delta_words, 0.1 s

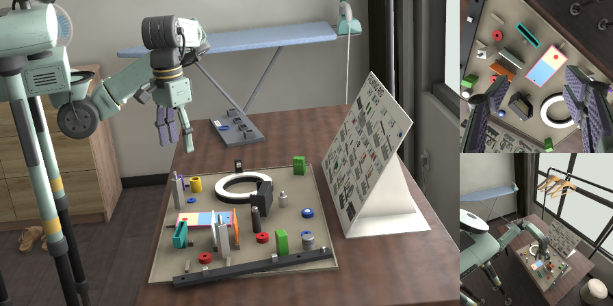R -170 467 1254, 0 100 1, -61 -1 79, 70. Base. Camera 1497, -4 38 93, 99 11 0

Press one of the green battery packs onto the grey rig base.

R right 31 down 11 near 17 tipnear 1 ccw 10 close 35 B500500500
